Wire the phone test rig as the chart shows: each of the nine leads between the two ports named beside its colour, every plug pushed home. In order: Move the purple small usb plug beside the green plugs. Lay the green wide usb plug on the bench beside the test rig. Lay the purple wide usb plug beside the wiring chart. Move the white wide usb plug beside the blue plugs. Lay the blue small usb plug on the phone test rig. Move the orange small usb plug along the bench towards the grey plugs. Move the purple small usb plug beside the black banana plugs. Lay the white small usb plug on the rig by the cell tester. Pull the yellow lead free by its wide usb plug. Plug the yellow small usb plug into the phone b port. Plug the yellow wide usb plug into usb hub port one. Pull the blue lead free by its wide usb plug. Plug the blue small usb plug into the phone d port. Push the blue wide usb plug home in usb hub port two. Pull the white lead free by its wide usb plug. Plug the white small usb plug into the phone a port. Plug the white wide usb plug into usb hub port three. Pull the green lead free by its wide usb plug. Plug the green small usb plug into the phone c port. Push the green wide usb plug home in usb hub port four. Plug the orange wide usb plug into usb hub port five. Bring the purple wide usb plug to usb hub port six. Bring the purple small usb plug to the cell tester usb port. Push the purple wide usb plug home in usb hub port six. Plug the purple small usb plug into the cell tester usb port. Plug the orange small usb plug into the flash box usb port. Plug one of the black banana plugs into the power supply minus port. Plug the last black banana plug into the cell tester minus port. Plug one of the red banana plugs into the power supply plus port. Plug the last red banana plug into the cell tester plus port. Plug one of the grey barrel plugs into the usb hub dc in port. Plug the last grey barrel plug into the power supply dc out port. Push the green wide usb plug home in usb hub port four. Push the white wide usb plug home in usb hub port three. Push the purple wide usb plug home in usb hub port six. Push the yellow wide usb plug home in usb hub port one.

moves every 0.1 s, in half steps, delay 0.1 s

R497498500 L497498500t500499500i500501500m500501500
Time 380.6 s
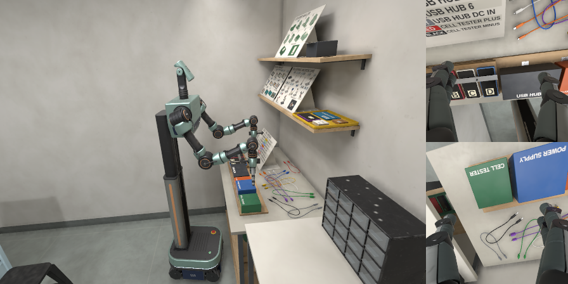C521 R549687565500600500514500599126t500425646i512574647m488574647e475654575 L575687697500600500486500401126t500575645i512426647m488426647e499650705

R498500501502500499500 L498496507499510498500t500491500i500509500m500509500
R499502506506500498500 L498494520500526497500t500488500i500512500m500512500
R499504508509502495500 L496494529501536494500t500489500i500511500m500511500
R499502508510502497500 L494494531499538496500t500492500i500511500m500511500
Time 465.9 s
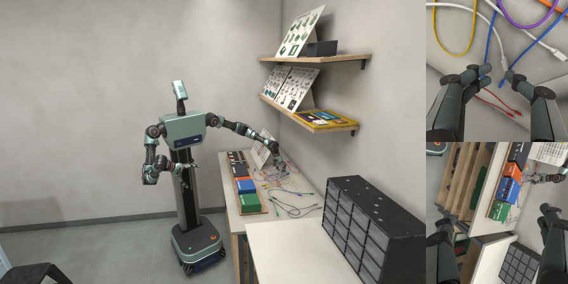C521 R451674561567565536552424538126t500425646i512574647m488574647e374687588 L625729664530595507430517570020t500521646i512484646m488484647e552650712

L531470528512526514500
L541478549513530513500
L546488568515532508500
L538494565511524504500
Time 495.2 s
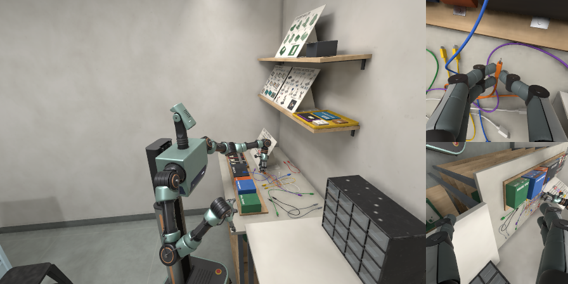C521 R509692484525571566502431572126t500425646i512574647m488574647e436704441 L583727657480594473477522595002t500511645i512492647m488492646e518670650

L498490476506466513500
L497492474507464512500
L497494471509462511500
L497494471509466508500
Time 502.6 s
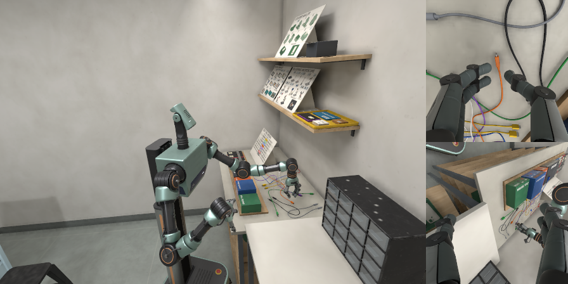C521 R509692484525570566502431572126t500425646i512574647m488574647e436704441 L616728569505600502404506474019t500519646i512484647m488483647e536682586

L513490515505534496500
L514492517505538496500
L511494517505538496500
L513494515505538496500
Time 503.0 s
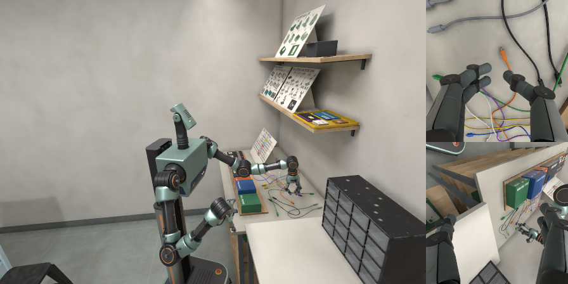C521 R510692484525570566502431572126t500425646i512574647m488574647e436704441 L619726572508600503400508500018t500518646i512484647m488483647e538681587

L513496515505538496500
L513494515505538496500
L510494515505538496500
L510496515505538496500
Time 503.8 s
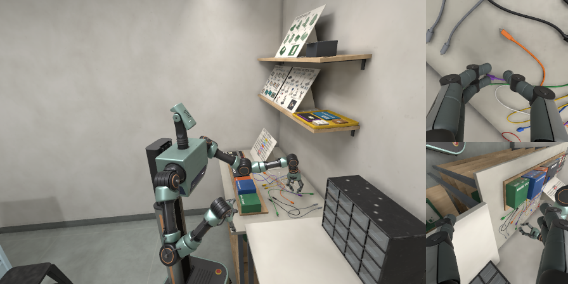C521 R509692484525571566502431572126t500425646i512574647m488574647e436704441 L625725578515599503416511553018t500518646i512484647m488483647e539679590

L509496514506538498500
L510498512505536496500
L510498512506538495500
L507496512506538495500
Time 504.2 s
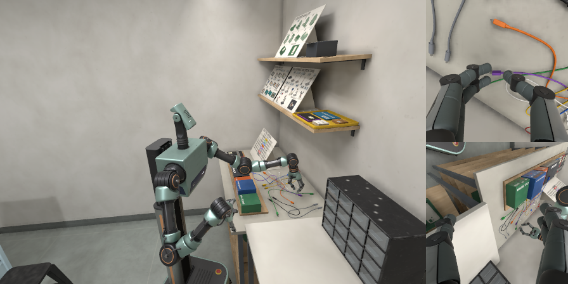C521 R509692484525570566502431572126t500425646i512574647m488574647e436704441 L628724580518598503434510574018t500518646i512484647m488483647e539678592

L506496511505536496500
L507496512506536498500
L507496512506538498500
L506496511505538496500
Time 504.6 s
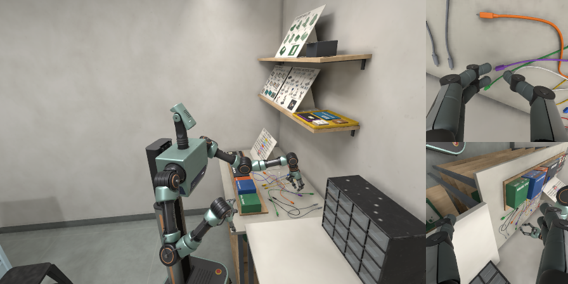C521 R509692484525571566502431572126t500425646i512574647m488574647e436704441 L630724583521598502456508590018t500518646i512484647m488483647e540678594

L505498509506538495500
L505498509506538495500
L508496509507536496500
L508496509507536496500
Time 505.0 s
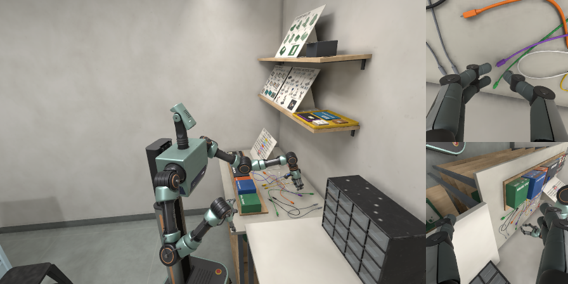C521 R509692484525571566502431572126t500425646i512574647m488574647e436704441 L632724584524597499483505598018t500518646i512484647m488483647e539678596

L506496508506538495500
L504498507505538496500
L504496507506536498500
L504494507507536496500
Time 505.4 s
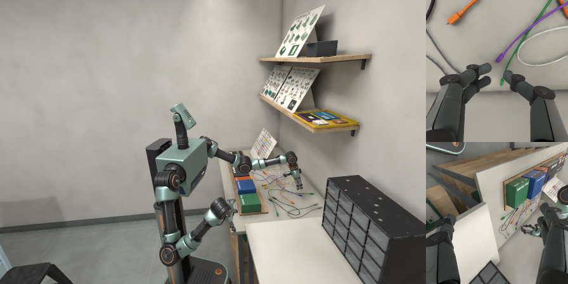C521 R509692484525570566502431572126t500425646i512574647m488574647e436704441 L634724586526597497511500599018t500518646i512484647m488483647e540678597

L504494507506538495500
L502496506506538495500
L502496506507536496500
L504496505509538495500
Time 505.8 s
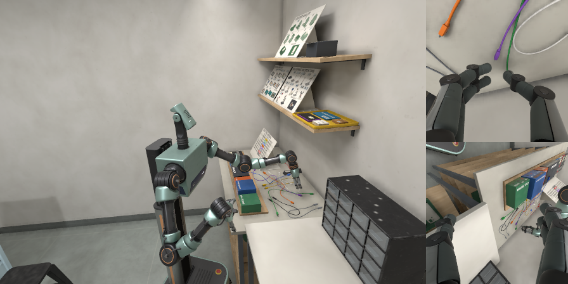C521 R509692484525571566502431572126t500425646i512574647m488574647e436704441 L635723587528596495537495593018t500518646i512484647m488483647e540677599

L504494505506536495500
L503496503506536495500
L501494504506536495500
L500494503505528496500
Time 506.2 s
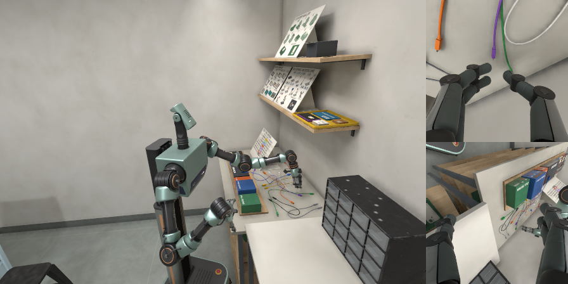C521 R509692484525571566502431572126t500425646i512574647m488574647e436704441 L636723588529595492560488579018t500518646i512484647m488483647e540677600

L498496501503516497500
hold
hold
hold
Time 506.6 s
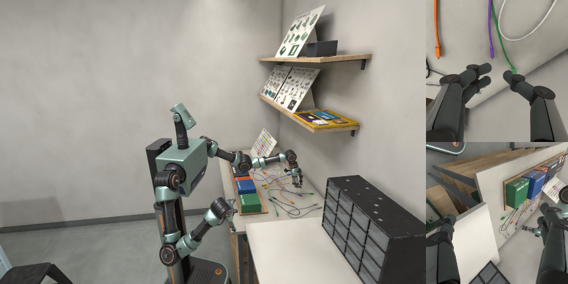C521 R509692484525571566502431572126t500425646i512574647m488574647e436704441 L636722588529595491568486572018t500518646i512484647m488483647e540677601

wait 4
L497524500500496500500
L497550500500490500500
L496564498500488500500
L499558498500490500500
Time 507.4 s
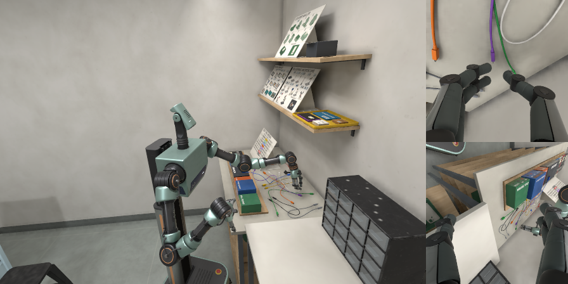C521 R509692484525571566502431572126t500425646i512574647m488574647e436704441 L636728588529595492565486574018t500518646i512484647m488483647e540678600

L499544498
L497526500
L497516500
L497514500
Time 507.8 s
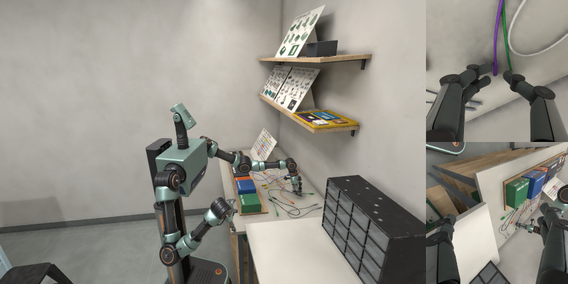C521 R510692484525571566502431572126t500425646i512574647m488574647e436704441 L636738588529595493562486577018t500518646i512484647m488483647e539678598

L497508500
hold
hold
L497504503t500495500i500503500m500504500
L495506504i500504501m500505500
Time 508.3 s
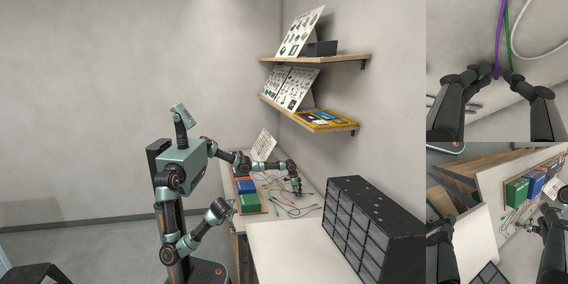C521 R509692484525570566502431572126t500425646i512574647m488574647e436704441 L636740587530595493562486577017t500518646i512484646m488483647e540678598

Lt500495500m500505500
Lt500495500i500503501m500505500
Lt500495500i500504501m500505500
Lt500495500i500504500m500505500
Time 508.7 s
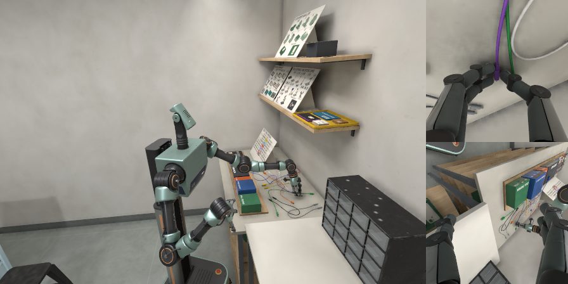C521 R509692484525570566502431572126t500425646i512574647m488574647e436704441 L636740587530595493562486577007t500512646i512489646m488488647e539678598

Lt500498499i500499500m500501499
Lt500494497i500502499m500503498
Lt500490495i500506498m500506497
Lt500489494i500508497m500508496
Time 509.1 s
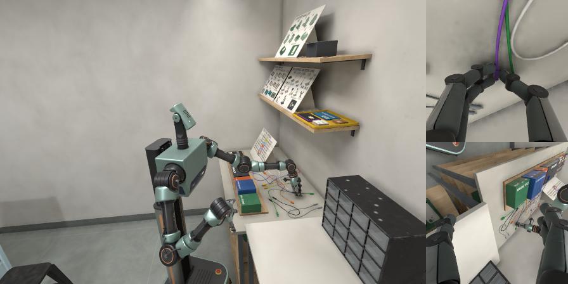C521 R509692484525570566502431572126t500425646i512574647m488574647e436704441 L636740587530595493562486577004t500511646i512490646m488490647e539678598

Lt500490495m500508497
hold
Lt500490496
L497500503
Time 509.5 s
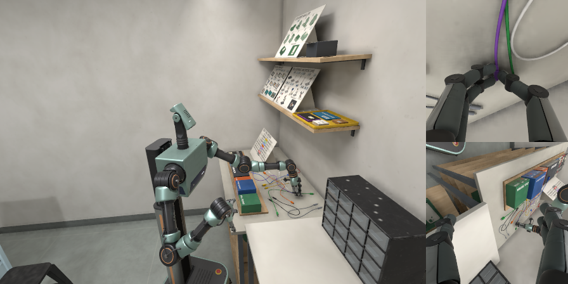C521 R509692484525570566502431572126t500425646i512574647m488574647e436704441 L636740587530595493562486577002t500509645i512490646m488491646e539678598

L497490503
L496478501500502500500
L486468496500510500500t500492497i500506498m500506498
L474468491497518500500t500497498
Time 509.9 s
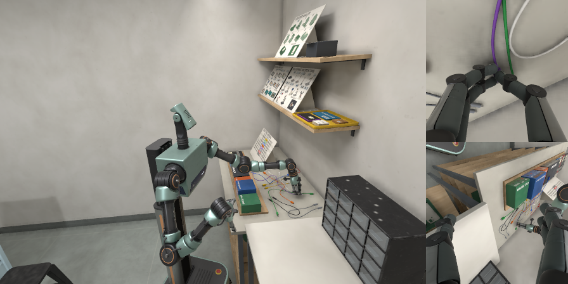C521 R510692484525571566502431572126t500425646i512574647m488574647e436704441 L636737587529595493563486576000t500504643i512494645m488493646e539679598

L460476486497526500500t500498499
L453486484497532500500t500497498
L447492487498536501500t500497499
L447496492500538500500t500496498i500503499m500505498
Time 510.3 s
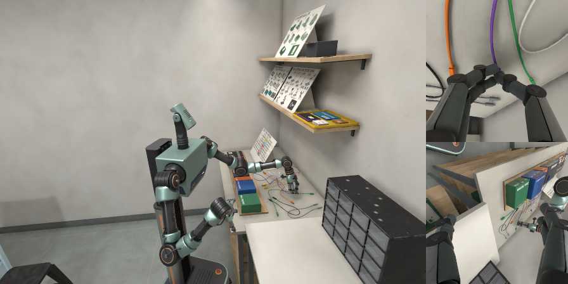C521 R509692484525571566502431572126t500425646i512574647m488574647e436704441 L627734584527595486577487562000t500505643i512494645m488493646e534686603

L443496498499536498500t500495498i500504499m500506498
L439498499497536500500t500494498
L438498500498536501500t500495498i500503499m500505498
L439498499498534501500m500506497
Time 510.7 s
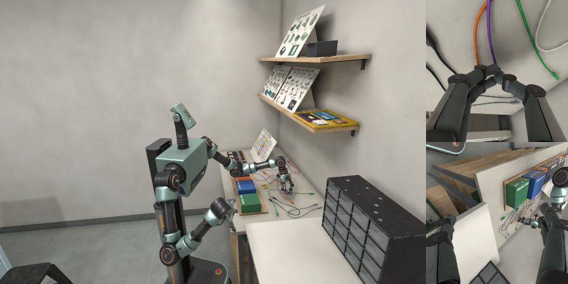C521 R509692484525570566502431572126t500425646i512574647m488574647e436704441 L616733583523595478591487540000t500504643i512495645m488493646e526693610

L439500502500534500500t500495498
L439500504500532500500
L441504510500530500500
L449508514500526500500t500496498m500504498
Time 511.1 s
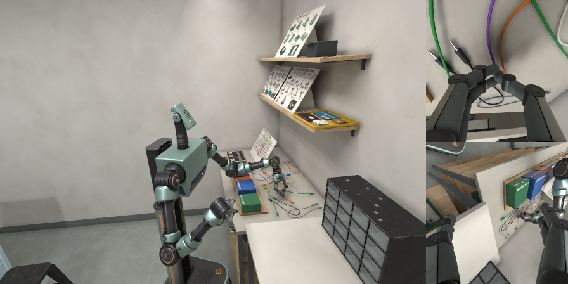C521 R509692484525570566502431572126t500425646i512574647m488574647e436704441 L603733584518595474598487517000t500504643i512495645m488494646e519697617

L469512510503512500500t500497498i500502499
L493512504503498500500t500501500i500499500m500501499
L503508497
L502502499500496500500m500501500
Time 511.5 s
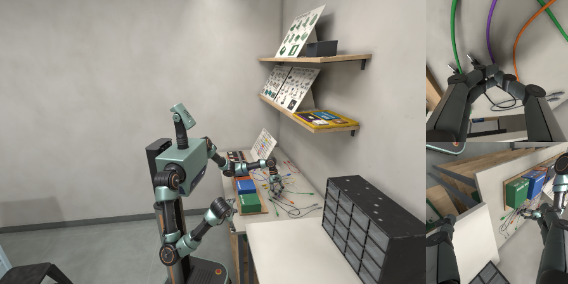C521 R509692484525571566502431572126t500425646i512574647m488574647e436704441 L598736585516595474598486511000t500504643i512494645m488494645e514698622

Lt500498500i500501500m500502500
Lt500497499i500502499m500503499
L498492501
L498466501t500501500i500499500m500500499
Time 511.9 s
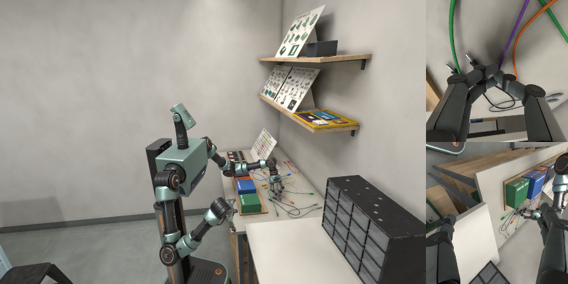C521 R509692484525571566502431572126t500425646i512574647m488574647e436704441 L598736585516595474598486512000t500504644i512494645m488495645e514698622

L500438500500498500500t500508501i500494501m500493500
L500436503500492500500t500513502i500490502m500489501
L499452506498484501500t500512502
L499472511497474503500i500494501
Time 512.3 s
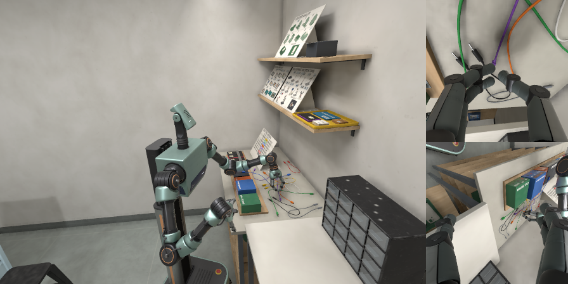C521 R510692484525571566502431572126t500425646i512574647m488574647e436704441 L599726586517595475598486516008t500513645i512488646m488487646e516696623

L499486514496466501500
L499494514496462501500
L500496516494462502500
L500494516494464502500
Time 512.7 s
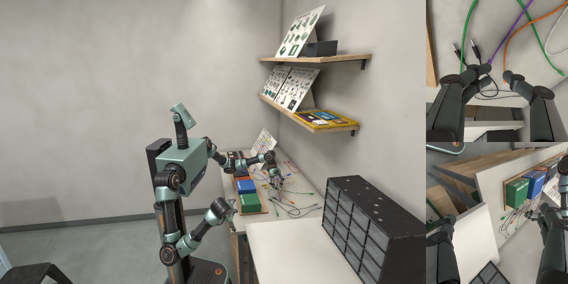C521 R509692484525571566502431572126t500425646i512574647m488574647e436704441 L599723588522595477591488539017t500518646i512484647m488484646e516695627

L498494517496464501500
L498494517496462501500
L500494516493462501500
L500494518493464501500
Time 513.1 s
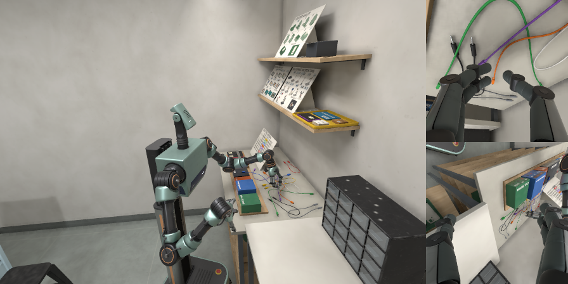C521 R509692484525571566502431572126t500425646i512574647m488574647e436704441 L599722592527594480577491563017t500518646i512483647m488484646e514694630

L498494520496464501500
L500492518496464501500
L500492518493462501500
L498492520493464501500
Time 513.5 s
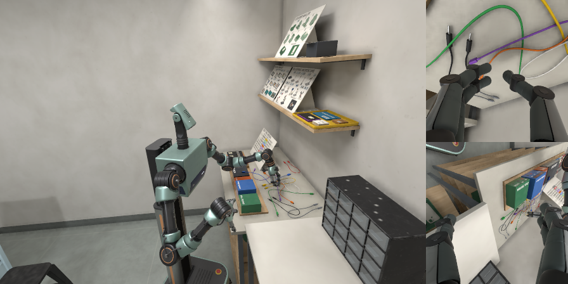C521 R509692484525571566502431572126t500425646i512574647m488574647e436704441 L600721596531594484558495582017t500518646i512483647m488484646e512693634

L498494520494464499500
L499492521494462499500
L498492520493462501500
L498494520493464501500
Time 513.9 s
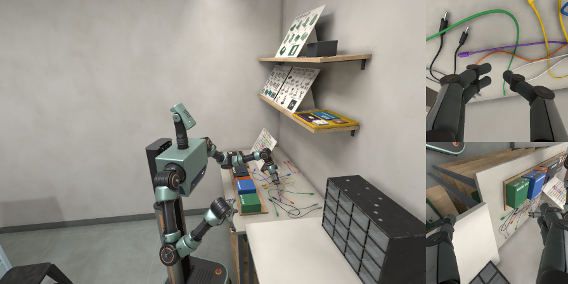C521 R509692484525571566502431572126t500425646i512574647m488574647e436704441 L600720600535593488533499594017t500518646i512483647m488484646e511691637

L498494523494464499500
L498492523493464498500
L498492523493462498500
L498492523492462499500
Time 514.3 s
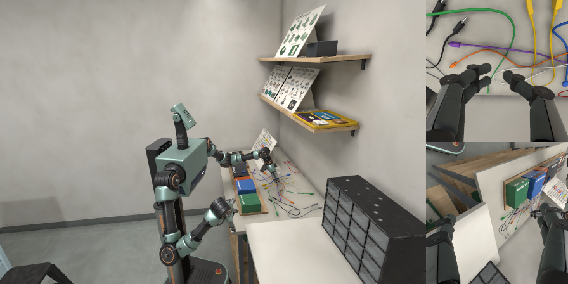C521 R510692484525571566502431572126t500425646i512574647m488574647e436704441 L600719605538592493507504600017t500518646i512483647m488484646e510689641

L498492523492464499500
L498492523493464498500
L498494523493466498500
L497496515496478498500
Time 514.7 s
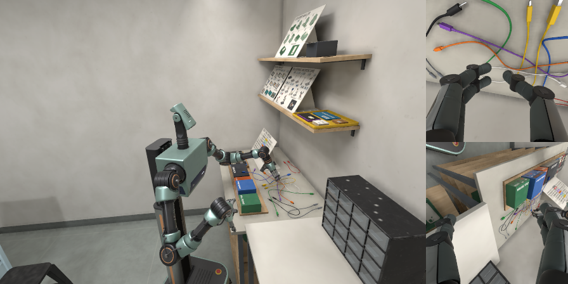C521 R509692484525571566502431572126t500425646i512574647m488574647e436704441 L600718610540592499481510598017t500518646i512483647m488484646e509687644

hold
hold
hold
L498496510497486500500
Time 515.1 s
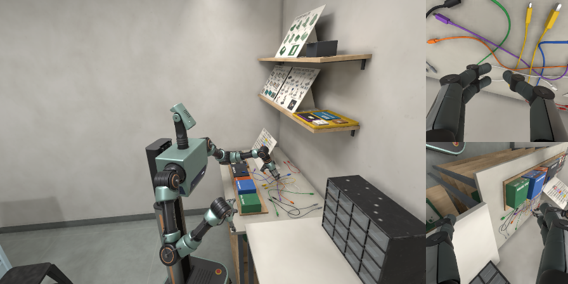C521 R509692484525571566502431572126t500425646i512574647m488574647e436704441 L600718611541591500474511596017t500518646i512483647m488484646e508686645

L495494519493470498500
L495492525493464498500
L498492525493464498500
L498492525492462496500
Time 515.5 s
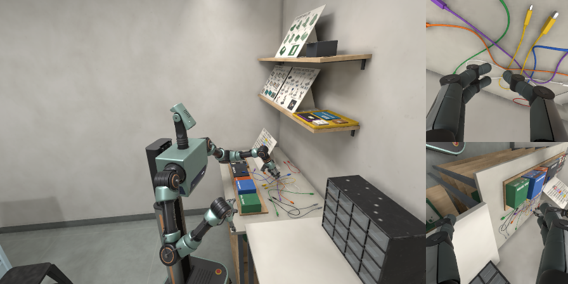C521 R509692484525571566502431572126t500425646i512574647m488574647e436704441 L600717615541591505455516588017t500518646i512483647m488484646e508685647

L496494527492464496500
L496494527492464496500
L496494527492464496500
L496492527492462496500
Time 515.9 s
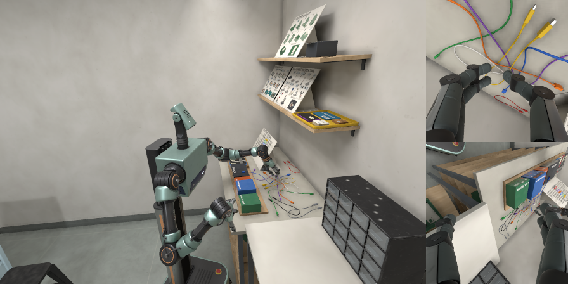C521 R509692484525571566502431572126t500425646i512574647m488574647e436704441 L600716621541591510434522572017t500518646i512483647m488484646e507682650

L495492528493464498500
L493494526495464497500
L495494528493464495500
L495494528493464495500
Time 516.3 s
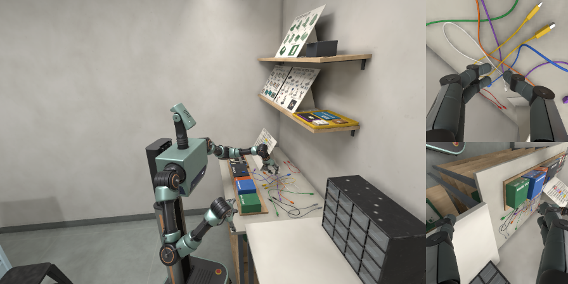C521 R510692484525571566502431572126t500425646i512574647m488574647e436704441 L599715627540590516418527551017t500518646i512483647m488484646e507679652

L493494529493462495500
L492494528493462495500
L493494529493464495500
L493494529493464495500
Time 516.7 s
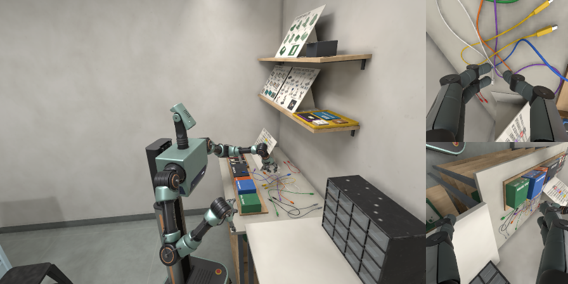C521 R510692484525571566502431572126t500425646i512574647m488574647e436704441 L598714633538590522409532525017t500518646i512483647m488484646e506676655

L492494528493464495500
L490496529493464495500
L490496529493464495500
L490494529495462494500
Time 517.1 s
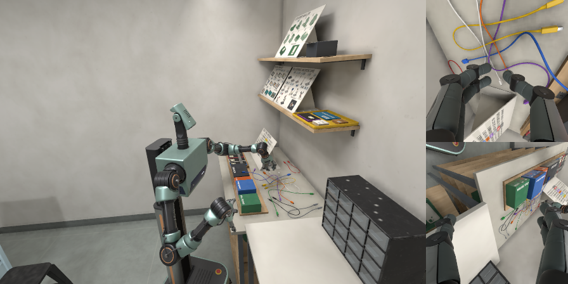C521 R510692484525571566502431572126t500425646i512574647m488574647e436704441 L597714640534590527407536499017t500518646i512483647m488484646e506673657

L490494529495462494500
L489494530495464494500
L489494530495464494500
L489494530495464494500
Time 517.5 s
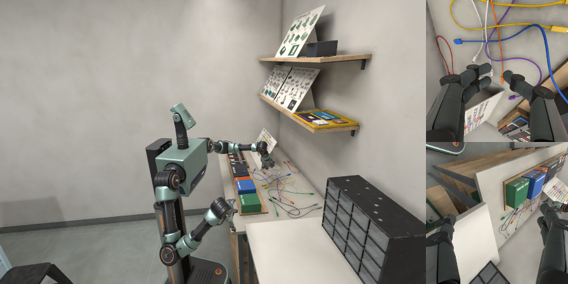C521 R510692484525571566502431572126t500425646i512574647m488574647e436704441 L595713646530590532412539473017t500518646i512483647m488484646e506670659

L489494530495464494500
L487494529496462495500
L486494527496464495500
L490496516497478497500
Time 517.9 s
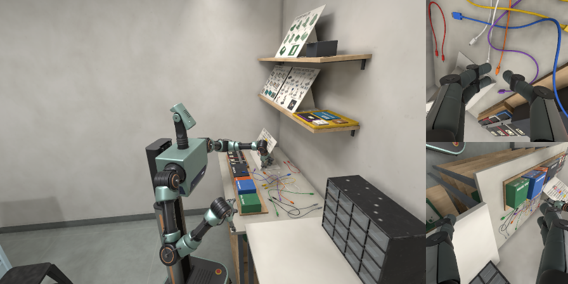C521 R509692484525571566502431572126t500425646i512574647m488574647e436704441 L593713652524590537424541449017t500518646i512483647m488484646e506667661

hold
hold
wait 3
R497492500e500494500 L497490500e500494500
R497478500e500480500 L497478500e500482500
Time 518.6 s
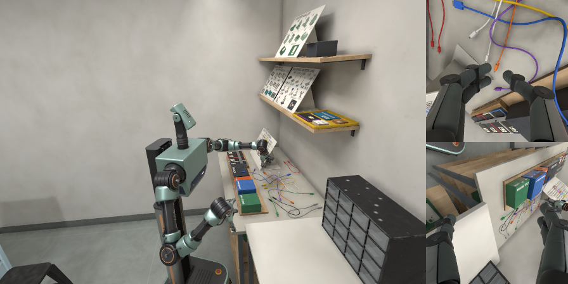C521 R510692484525571566502431572126t500425646i512574647m488574647e436704441 L593712654523590538428541444017t500518646i512483647m488484646e506666661

R496464498e500466500 L497464500e500468500
R496454498e504458499 L497452500e500458500
R497444500e510454497 L497442500e501450502
R497448500e507456499 L497446500e503454500
